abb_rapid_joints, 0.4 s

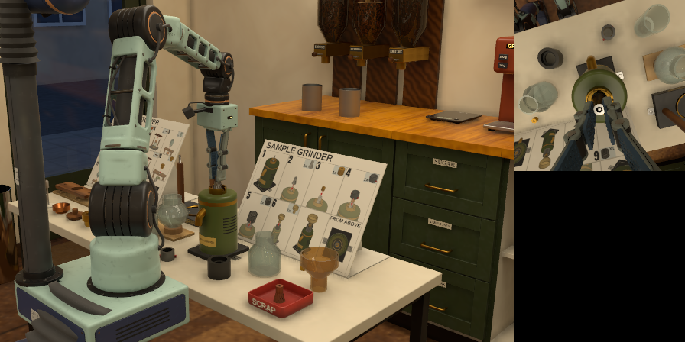R joints -43 22 -23 92 9 69 19, 474 219 225, -1 0 -100, 0 100 0, 14. Torso joints 245. Base. Camera -605 -959 656, 70 67 -26, 69 -72 0
MoveAbsJ [-43.4,21.8,-22.5,91.5,9.2,68.7,19.1], vmax, fine, tool0;
g_MoveTo 14.0;
Set_torso [245.0];
Set_base [0.0,0.0,0.0];

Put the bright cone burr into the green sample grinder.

MoveAbsJ [-43.3,22.3,-22.4,92.5,9.2,67.1,19.0], vmax, fine, tool0;
g_MoveTo 9.1;
Set_base [0.2,0.0,0.0];
